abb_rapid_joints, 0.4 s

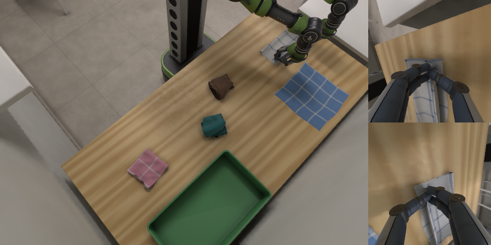R joints -21 25 53 -6 -70 -147, 520 -24 815, -49 9 -87, -85 16 50, 0, tips 0 -6 144, 12 2 146, -12 3 147. L joints -5 23 56 3 -70 166, 544 192 815, -48 15 -86, 82 -28 -50, 0, tips 0 5 145, 12 -7 147, -12 -6 147. Torso joints 733. Base. Camera 640 -835 1750, -22 24 -94, 72 69 1
T_ROB_R: MoveAbsJ [-21.2,25.2,53.1,-6.0,-69.7,-146.7], vmax, fine, tool0;
T_ROB_R: g_MoveTo 0.0;
T_ROB_R: Set_thumb [0.0,-5.8,144.3];
T_ROB_R: Set_index [11.5,2.2,146.1];
T_ROB_R: Set_middle [-11.5,2.9,146.6];
T_ROB_L: MoveAbsJ [-5.0,23.1,56.4,2.8,-69.9,165.7], vmax, fine, tool0;
T_ROB_L: g_MoveTo 0.0;
T_ROB_L: Set_thumb [0.0,5.0,144.6];
T_ROB_L: Set_index [11.5,-7.1,147.1];
T_ROB_L: Set_middle [-11.5,-5.7,147.1];
Set_torso [732.5];
Set_base [0.0,0.0,0.0];

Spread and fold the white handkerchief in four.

T_ROB_R: MoveAbsJ [-21.4,23.4,57.1,-6.0,-71.4,-146.7], vmax, fine, tool0;
T_ROB_R: Set_thumb [0.0,17.7,130.0];
T_ROB_R: Set_index [11.5,-17.2,135.0];
T_ROB_R: Set_middle [-11.5,-17.8,135.3];
T_ROB_L: MoveAbsJ [-5.0,20.9,61.0,2.7,-71.3,166.1], vmax, fine, tool0;
T_ROB_L: g_MoveTo 0.4;
T_ROB_L: Set_thumb [0.0,-19.6,129.9];
T_ROB_L: Set_index [11.5,14.4,135.9];
T_ROB_L: Set_middle [-11.5,15.8,135.5];
Set_base [0.0,-0.2,0.0];
